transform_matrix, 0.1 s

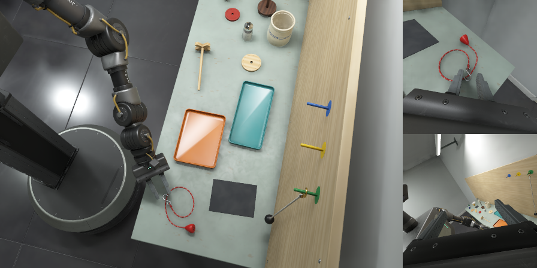R 331 -239 1507, 30 95 -7, 91 -31 -29, 110. L 531 0 798, 58 -54 -61, -68 -74 0, 30. Camera 760 -142 2000, -15 30 -94, 93 37 -3
right matrix: 0.296 0.905 0.305 0.331 -0.025 -0.312 0.950 -0.239 0.955 -0.289 -0.070 1.507; gripper: 0.110
left matrix: 0.451 -0.677 0.582 0.531 -0.414 -0.736 -0.535 0.000 0.791 0.000 -0.612 0.798; gripper: 0.030

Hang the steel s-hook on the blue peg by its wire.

right matrix: 0.296 0.905 0.306 0.330 -0.026 -0.313 0.949 -0.238 0.955 -0.289 -0.070 1.507
left matrix: 0.447 -0.690 0.570 0.533 -0.428 -0.724 -0.540 -0.001 0.785 -0.002 -0.619 0.793
